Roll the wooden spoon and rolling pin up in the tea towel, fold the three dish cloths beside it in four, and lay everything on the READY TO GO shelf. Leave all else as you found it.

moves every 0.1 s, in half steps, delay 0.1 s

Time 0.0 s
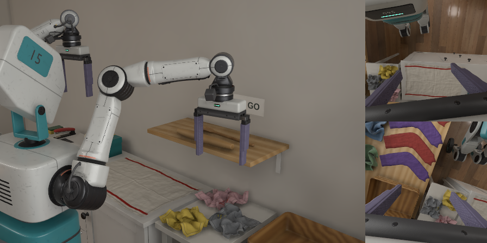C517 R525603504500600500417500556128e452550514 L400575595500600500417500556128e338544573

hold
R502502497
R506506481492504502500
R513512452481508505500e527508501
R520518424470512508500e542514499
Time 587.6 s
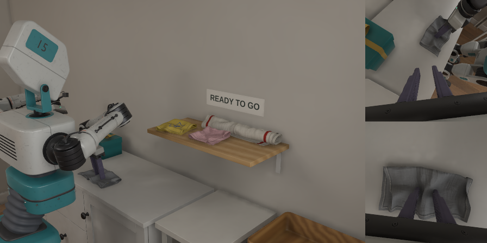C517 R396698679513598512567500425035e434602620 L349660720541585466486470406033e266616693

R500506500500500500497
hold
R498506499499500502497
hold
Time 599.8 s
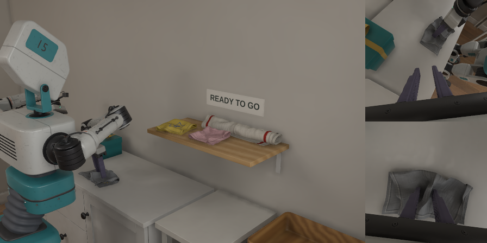C517 R397698682513599511566500425032e434605620 L349660720541585466486470406033e266616693

R500506500500500500497
hold
R500506500500500500497
hold
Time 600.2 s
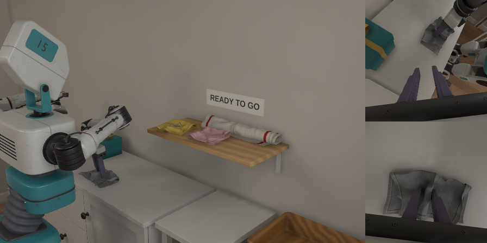C517 R397698682513599511566500425027e434605620 L349660720541585466486470406033e266616693

R500508500500500500497
hold
R498506499500498500497
hold
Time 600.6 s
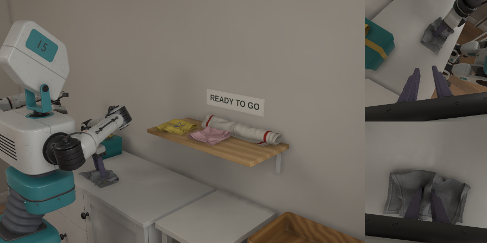C517 R397698682513599511566500425022e434605620 L349660720541585466486470406033e266616693

R500506500500500500497
hold
R500508500500500500497
hold
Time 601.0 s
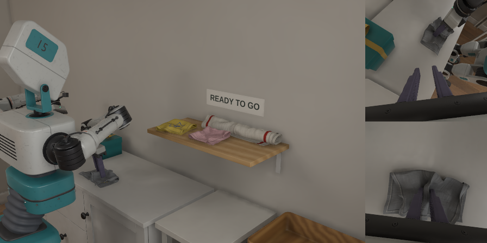C517 R397698682513599511566500425017e434605620 L349660720541585466486470406033e266616693

R501508498500500500497
hold
hold
hold
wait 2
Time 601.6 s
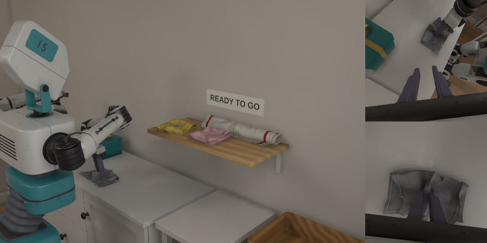C517 R397698682513599512566500425014e434605620 L349660720541585466486470406033e266616693

hold
hold
hold
hold
R500506500498500499540
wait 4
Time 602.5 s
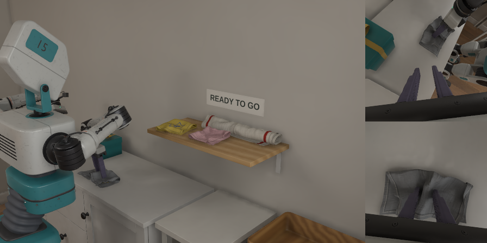C517 R397698682513599511566500425046e433605620 L349660720541585466486470406033e266616693

hold
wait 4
R499506497500500500534
hold
hold
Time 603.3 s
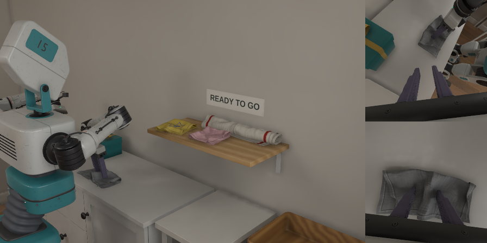C517 R397698682513599511566500425054e434605620 L349660720541585466486470406033e266616693

hold
hold
R500506500
hold
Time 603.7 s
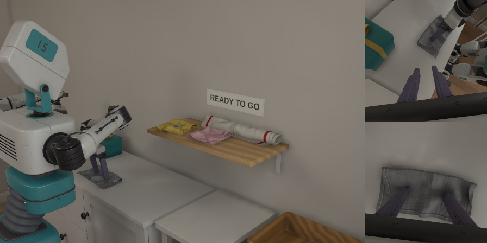C517 R397698682513599511566500425087e433605620 L349660720541585466486470406033e266616693

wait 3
R500500500
hold
R500498500
R500496500500498500500
R502496501
hold
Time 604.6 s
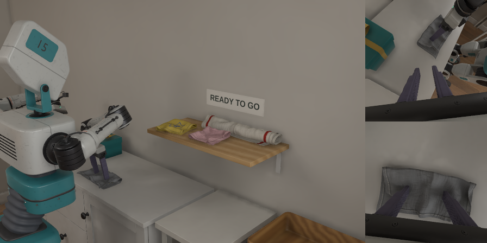C517 R397697682513599511567500425088e434605620 L349660720541585466486470406033e266616693

hold
hold
R504498493503502499486
R507498488
hold
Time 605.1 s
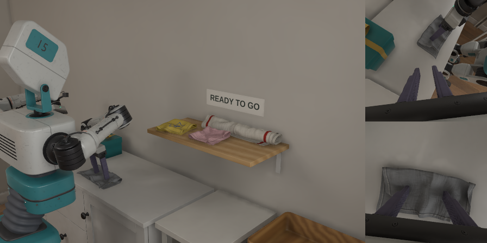C517 R397697681513598512566500425088e434604620 L349660720541585466486470406033e266616693

hold
R500500500
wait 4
R500502500
R500504500
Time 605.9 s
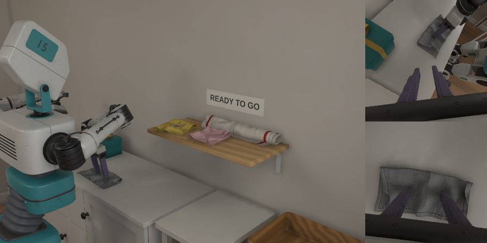C517 R398697680513598512566500425074e435603619 L349660720541585466486470406033e266616693

R500506500
R500508500
R500508500
R500510500
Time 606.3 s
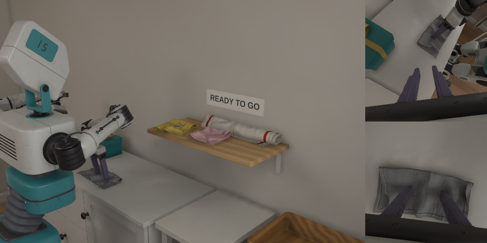C517 R398698680513598512566500425074e435604619 L349660720541585466486470406033e266616693

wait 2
R500510500500500500497
hold
R500508500
hold
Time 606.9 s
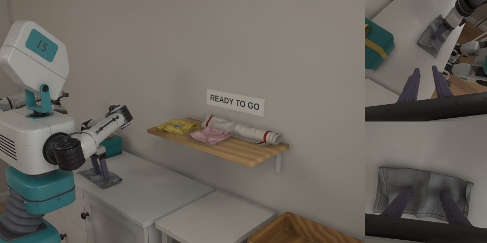C517 R398698680514598512566500425074e435604620 L349660720541585466486470406033e266616693

R500508500499500502497
hold
R500508500500500500497
hold
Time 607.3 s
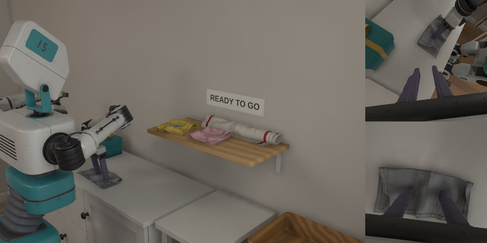C517 R398698680513598512566500425069e435604620 L349660720541585466486470406033e266616693

R498508499500500500497
hold
R501508498500500500497
hold
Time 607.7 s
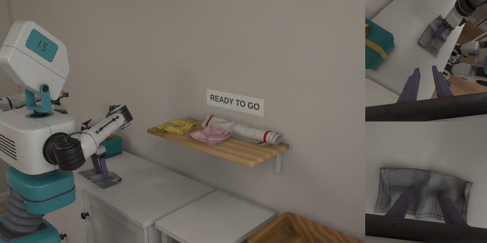C517 R398698681513598512566500425064e435604620 L349660720541585466486470406033e266616693

R500508500500500500497
hold
R498508499500500500497
hold
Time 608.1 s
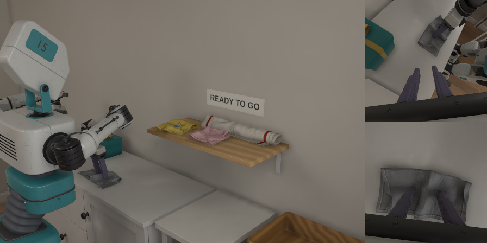C517 R398698681514598512566500425058e435604620 L349660720541585466486470406033e266616693

R501508498500500500497
hold
R500510500499500502497
hold
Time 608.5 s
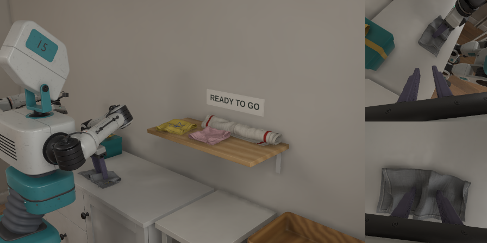C517 R398698680514598512566500425053e435604620 L349660720541585466486470406033e266616693

R498508499500500500497
hold
R498508499500500500497
hold
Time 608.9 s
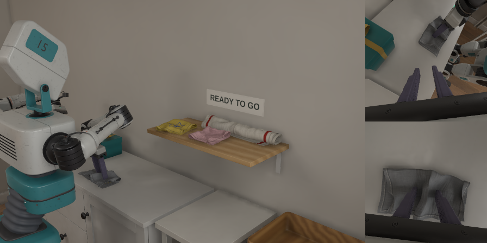C517 R398698681514598512566500425048e435604620 L349660720541585466486470406033e266616693

R501510498500500500497
hold
R501508498499500502497
hold
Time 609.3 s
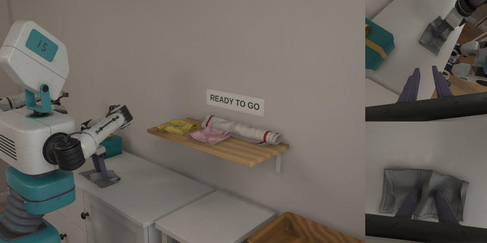C517 R398698681514598512566500425042e435604620 L349660720541585466486470406033e266616693

R498508499500500500497
hold
R500510500500498500497
hold
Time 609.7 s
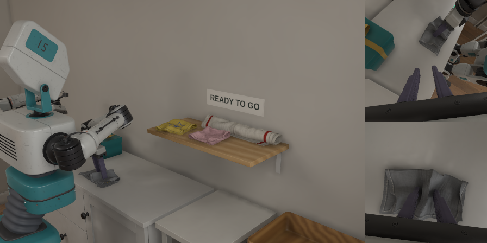C517 R398698680514598512566500425037e435604620 L349660720541585466486470406033e266616693

R500508500500500500497
hold
R498508499500500500497
hold
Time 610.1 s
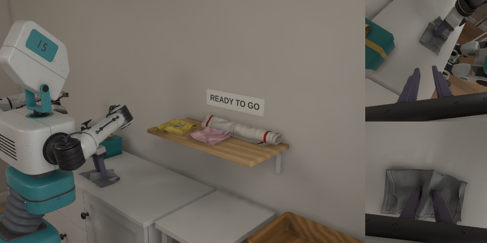C517 R398698681514598512566500425032e435604620 L349660720541585466486470406033e266616693

R501508498499500502497
hold
R500508500500500500497
hold
